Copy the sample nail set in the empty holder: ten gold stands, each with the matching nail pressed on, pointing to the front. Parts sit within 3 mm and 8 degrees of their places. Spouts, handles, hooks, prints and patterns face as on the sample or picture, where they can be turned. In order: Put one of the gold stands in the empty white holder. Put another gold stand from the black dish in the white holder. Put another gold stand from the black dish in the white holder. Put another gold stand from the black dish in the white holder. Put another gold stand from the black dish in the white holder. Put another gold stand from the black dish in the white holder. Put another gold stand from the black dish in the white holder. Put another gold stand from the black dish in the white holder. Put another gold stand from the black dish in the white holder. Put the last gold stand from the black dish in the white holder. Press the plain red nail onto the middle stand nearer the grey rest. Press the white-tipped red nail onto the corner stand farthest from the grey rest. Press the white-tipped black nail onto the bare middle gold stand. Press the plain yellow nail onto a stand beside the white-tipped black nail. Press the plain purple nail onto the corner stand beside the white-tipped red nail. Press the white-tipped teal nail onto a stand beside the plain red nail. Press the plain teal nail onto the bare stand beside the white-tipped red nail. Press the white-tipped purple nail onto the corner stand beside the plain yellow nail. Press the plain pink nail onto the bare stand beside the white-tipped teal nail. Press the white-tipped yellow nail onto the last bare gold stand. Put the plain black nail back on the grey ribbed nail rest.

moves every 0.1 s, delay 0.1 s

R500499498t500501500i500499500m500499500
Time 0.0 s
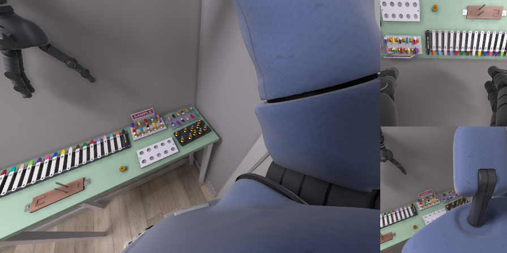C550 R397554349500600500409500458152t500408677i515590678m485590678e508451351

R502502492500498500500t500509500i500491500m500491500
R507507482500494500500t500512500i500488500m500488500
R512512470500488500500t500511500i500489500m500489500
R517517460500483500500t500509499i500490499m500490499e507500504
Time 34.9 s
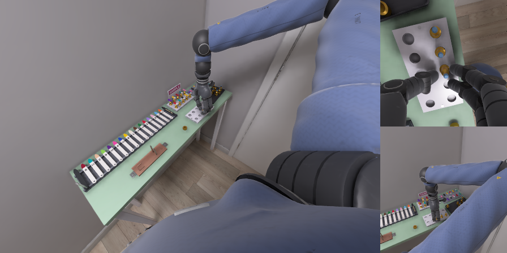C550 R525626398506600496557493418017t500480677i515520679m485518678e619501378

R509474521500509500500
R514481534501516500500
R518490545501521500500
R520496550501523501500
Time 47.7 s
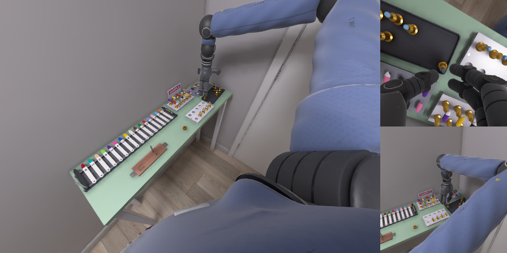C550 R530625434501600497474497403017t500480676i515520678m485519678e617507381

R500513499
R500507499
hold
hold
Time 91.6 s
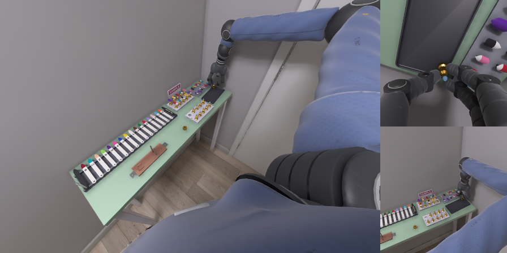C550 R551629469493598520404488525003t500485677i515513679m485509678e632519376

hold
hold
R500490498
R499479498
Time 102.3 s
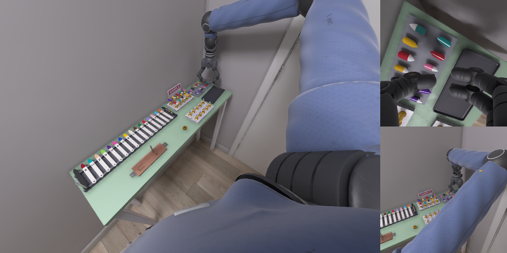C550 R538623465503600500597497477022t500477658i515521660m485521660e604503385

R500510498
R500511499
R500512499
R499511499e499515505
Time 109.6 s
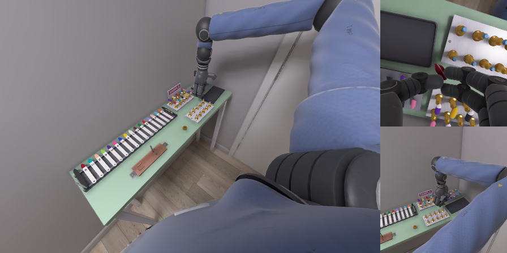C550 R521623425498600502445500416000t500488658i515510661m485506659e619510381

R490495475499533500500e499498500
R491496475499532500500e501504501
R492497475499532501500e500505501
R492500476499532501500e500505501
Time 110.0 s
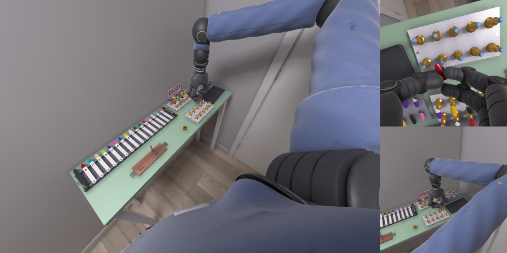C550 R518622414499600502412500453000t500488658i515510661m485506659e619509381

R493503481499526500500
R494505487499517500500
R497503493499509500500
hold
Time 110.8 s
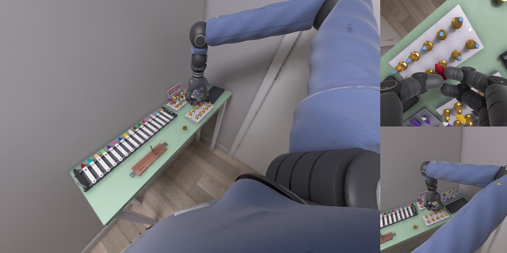C550 R515624408497600501403498475000t500488658i515510661m485506659e618511382

R498504499500493501500
R499504499
R500503499
R500501499
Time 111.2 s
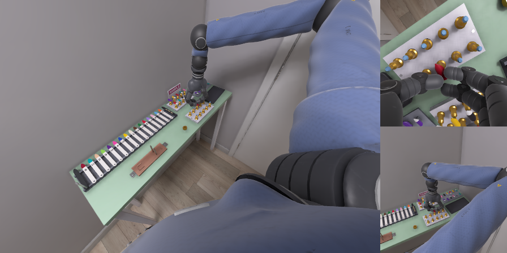C550 R515626409497600501404497471000t500488658i515510661m485506659e619512382

hold
hold
R499500498501500499500t500502500i500497499
R499499498502500498500t500498500i500502499m500505500
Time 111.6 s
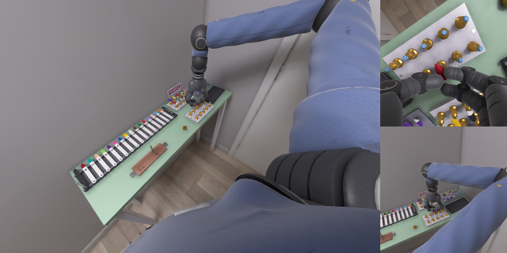C550 R515626409497600501404498471000t500488658i515509660m485506659e618512382

R499499499502500499500t500494501i500507500m500510501
Rt500493501i500508500m500511501
R500499498t500493501i500507500
Rt500497500
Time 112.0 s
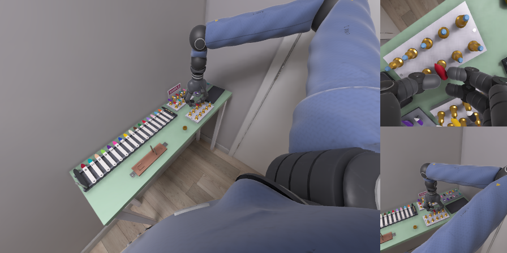C550 R515626409498600503404499471012t500482659i515516660m485516660e618512382

hold
hold
R501493499t500497500i500503500m500503500
R502488500500499500500t500488502i500512500m500512500
R502482500500494500500t500482503i500520505m500520505e505490495
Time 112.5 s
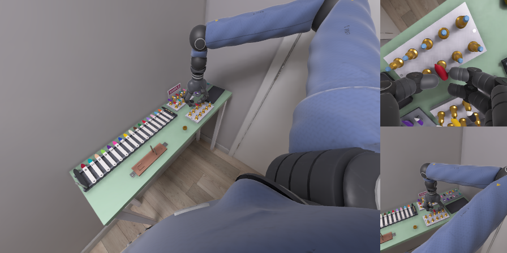C550 R515625409498600503404499471017t500479658i515519660m485519660e618511382

R502479501499487501500t500481511i500525518m500525518e503480492
R507480510498479501500t500479516i500521516m500522516e504480491
R515484520498472501500m500513510e509489491
R519491526498469501500t500491507i500506503m500506503e510497494
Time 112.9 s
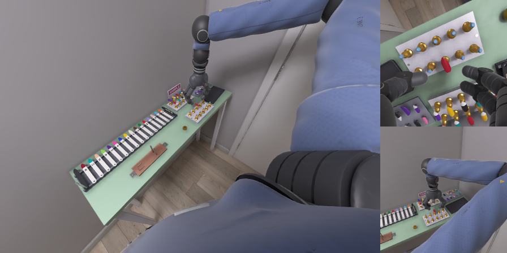C550 R518617412497600500415497448069t500455672i515547676m485547676e621503378

R521497527498468501500e506501497
R521500528498468500500e501501500
R520501528498468500500t500499499e496499502
R519501528498468500500t500499500e491497504
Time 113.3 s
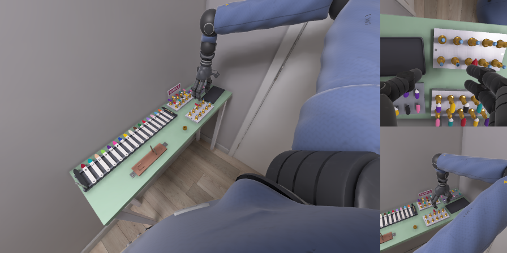C550 R527617425496600494449493414079t500449676i515550678m485551678e621503377

R519501527498468500500e488496505
R520501527499468499500e485495506
R521501527499468498500e482494507
R521501528499468498500e480496508
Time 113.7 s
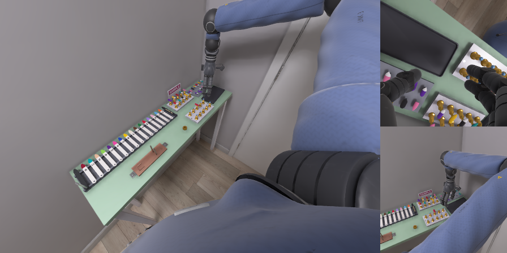C550 R538618439501599489502489401080t500448676i515550678m485551678e615500379

R520501528499468498500e480500509
R519501527499468498500
R519502526499468497500
R518505524500468497500
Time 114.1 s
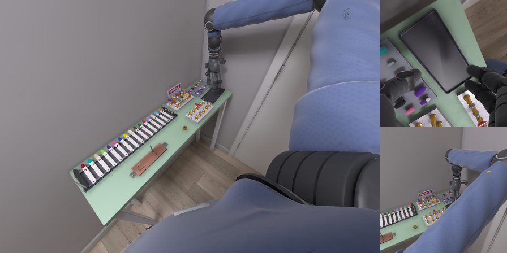C550 R546619450508599488543486411080t500448676i515550678m485551678e607498382

R515508521500470497500
R511509514500476497500
R505509507501483498500
R502505502501491499500e494501503
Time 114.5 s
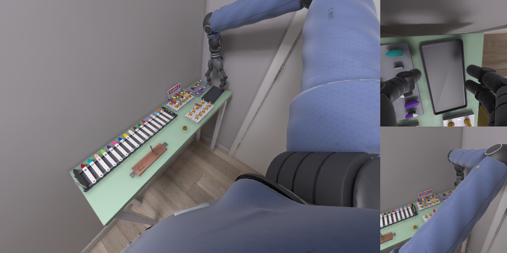C550 R552623458516598491574482435080t500448676i515550678m485551678e601498384

hold
hold
hold
R500504499
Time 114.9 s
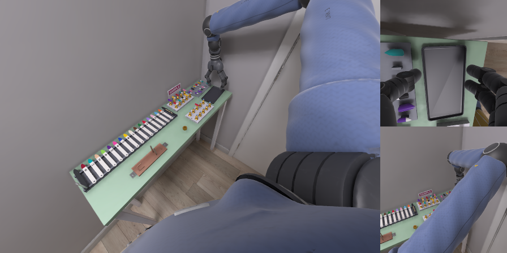C550 R552625459516598493577483439080t500448676i515550678m485551678e601497384

R500508499
R500510498
R499509498
R499506498
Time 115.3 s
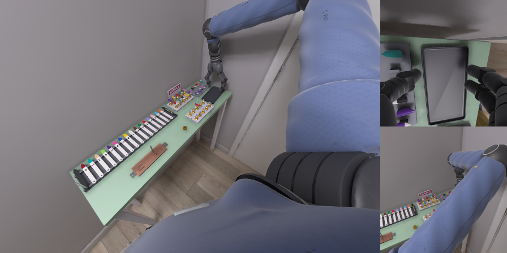C550 R552629459517598493577482438080t500448676i515550678m485551678e601500385

R500502498e502511503
R500500499
R500499499
hold
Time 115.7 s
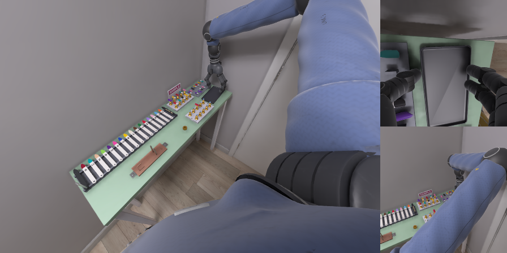C550 R552630459516598493577483438080t500448676i515550678m485551678e601502386

hold
R501498498
R502498497
R504499496
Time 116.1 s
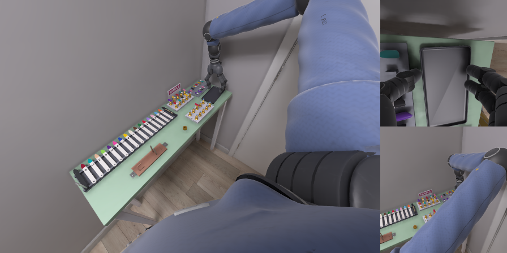C550 R553630459516598493577483438080t500448676i515550678m485551678e602502385

R504498496
R504498496
R503498496
R503498496
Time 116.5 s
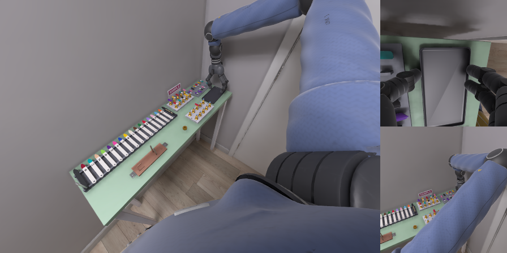C550 R555630457516598493577483438080t500448676i515550678m485551678e604502385

R504498496
R504498496
R504498496
R504499496
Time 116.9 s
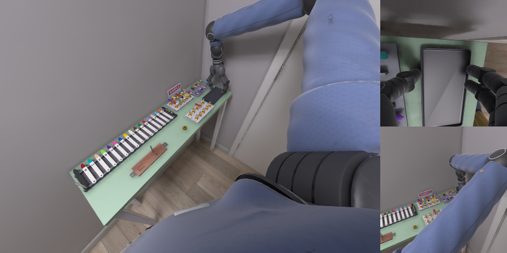C550 R557630456516598493577483438080t500448676i515550678m485551678e606502384

R504499496
R504498496
R504498496500499500500
R504498496
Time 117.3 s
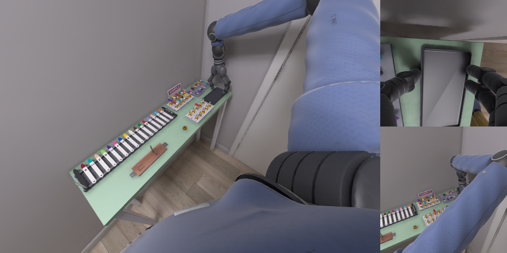C550 R559630455516598493577483439080t500448676i515550678m485551678e609502383

R504498496
R504498496
R504499496
R503498496
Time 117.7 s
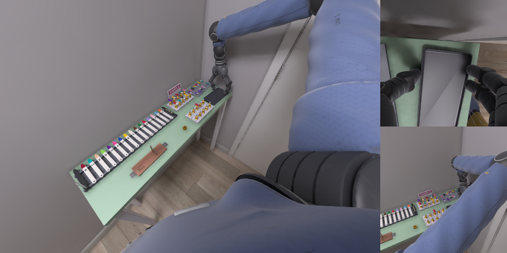C550 R561630454516598493577483439080t500448676i515550678m485551678e611502382

hold
hold
hold
R497492501
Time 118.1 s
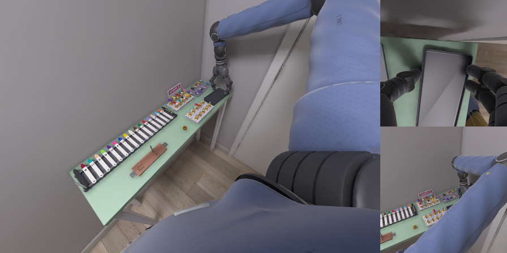C550 R561630454516598493577483439080t500448676i515550678m485551678e611502382

R494486503
R487484508
R480486514
R472491520
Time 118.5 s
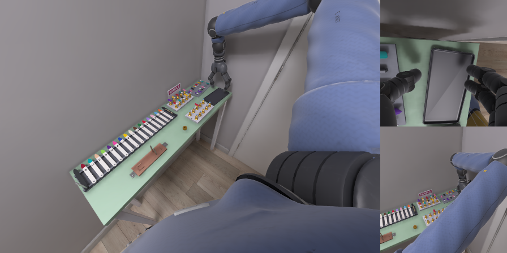C550 R554624459516598493577483439080t500448676i515550678m485551678e605500384

R468496524e456503516
R471499521
R478498516
R486500510
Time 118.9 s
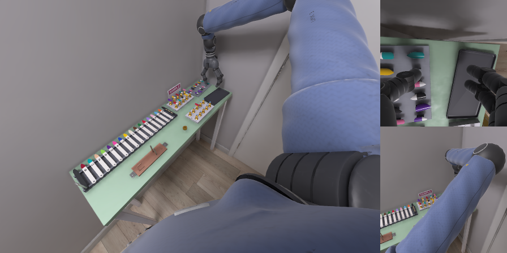C550 R544624467517598492577482439080t500448676i515550678m485551678e590500389

R491501505
R496501501
hold
hold
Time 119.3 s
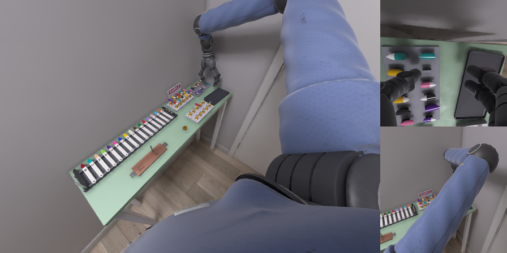C550 R541625469516598493577483439080t500448676i515550678m485551678e587501390

hold
R499502499
R499505499
R500506499
R500505499
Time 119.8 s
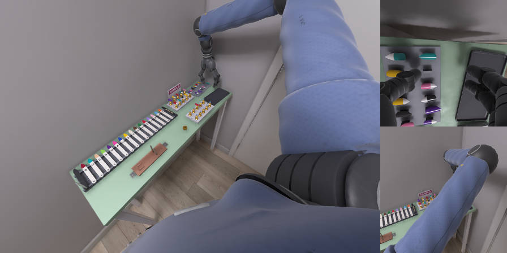C550 R541628469516598493577483439080t500448676i515550678m485551678e586503390

R499503498
R499501498
hold
hold
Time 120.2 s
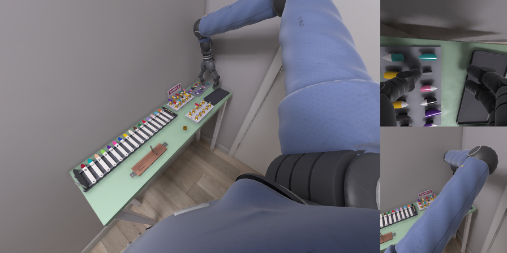C550 R541629469516598493577483439080t500448676i515550678m485551678e587503391

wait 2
R501498498
R503498496
R504498495
R504498495
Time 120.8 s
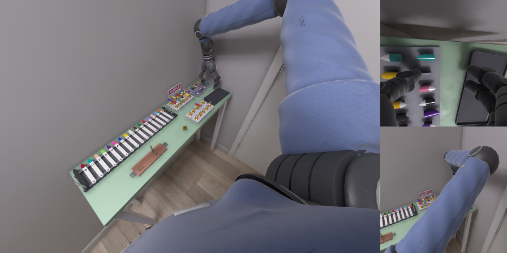C550 R542629468516598493577483439080t500448677i515550678m485551678e588503390

R503498495
R503498495
R503498494
R504499494
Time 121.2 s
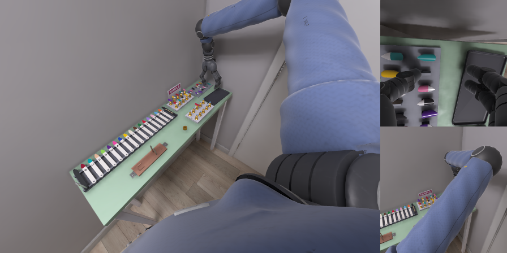C550 R544629466516598493577483439080t500448677i515550678m485551678e591503389

R504499495
R504498495
R504498495
R504499495
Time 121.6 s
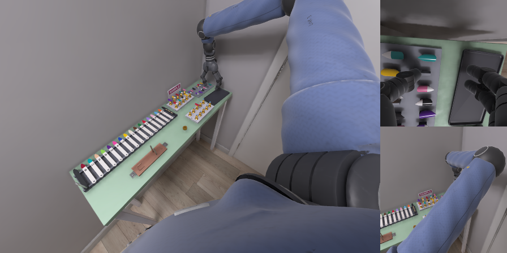C550 R546629465516598493577483439080t500448677i515550678m485551678e593503389

R503499495
R503498494
R503498494
R504498495t500501500
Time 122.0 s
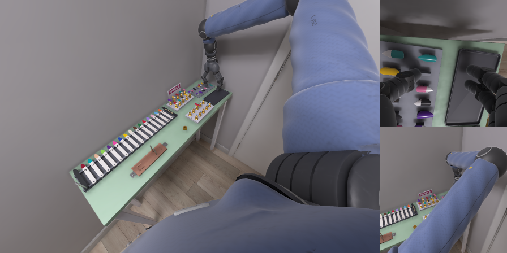C550 R547629463516598493577483439081t500448677i515550678m485551678e596502388

R504498495
R504498495
R504498495
R503498495
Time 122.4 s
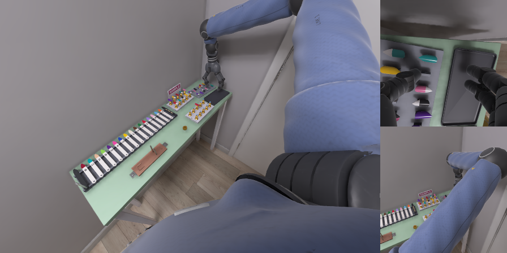C550 R549629462516598493577483439080t500448677i515550678m485551678e598502387

R503498494t500502500
R503498494
R504499495
R503499496e499501501
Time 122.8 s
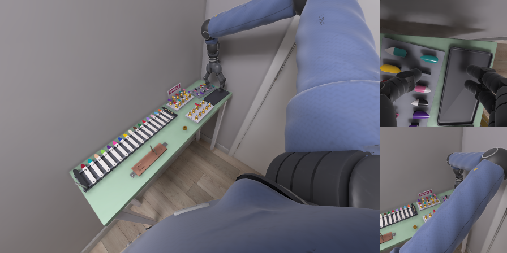C550 R551629460516598493577483439080t500448677i515550678m485551678e601502386

hold
hold
hold
hold
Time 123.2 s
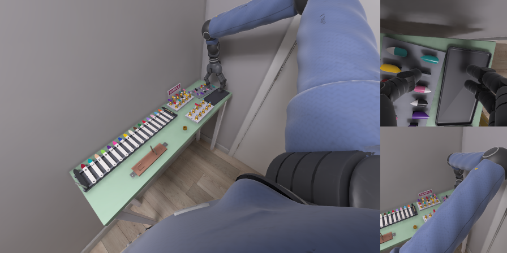C550 R551629460516598493577483439080t500448677i515550678m485551678e601502386

hold
R499497499
R498495500t500500501
R498491500
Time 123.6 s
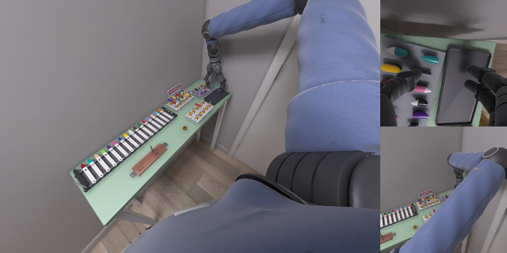C550 R551629460516598493577483439079t500449677i515550678m485551678e600501386

R498489499t500499500
R497487499
R497487499
R497491499
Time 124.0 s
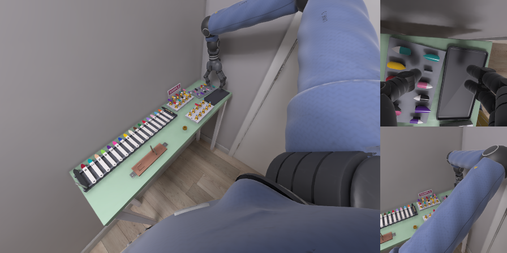C550 R550624460516598493577483439080t500448677i515550678m485551678e600499385

hold
hold
hold
R497498499t500504500i500496500m500496500
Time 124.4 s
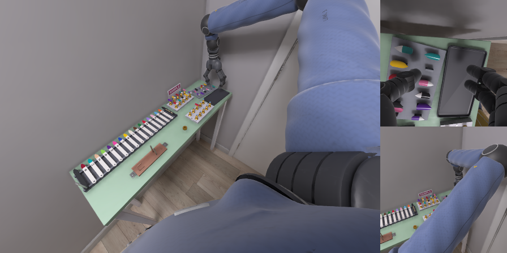C550 R550624460516598493577483439080t500448677i515550678m485551678e600499385

R494498499500499501500t500510491i500488488m500488488
R489498499500497502500t500512487
R485499500499496503500t500512484i500487484m500487484
R480499501499495504500t500511489i500489491m500489491
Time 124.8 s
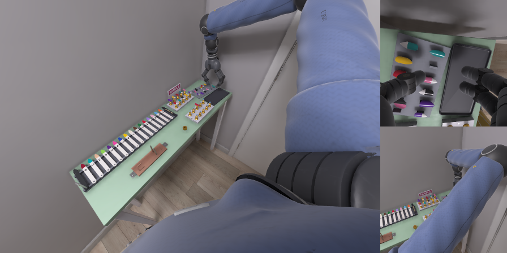C550 R545624461514599493580484442054t500461665i515537665m485537666e598499386

R477499502499494505500i500489495m500489495
R476498501499494505500i500491498m500491498
R475498501499493505500t500502499
R475499501500493505500t500503500i500495500m500495500e489503504
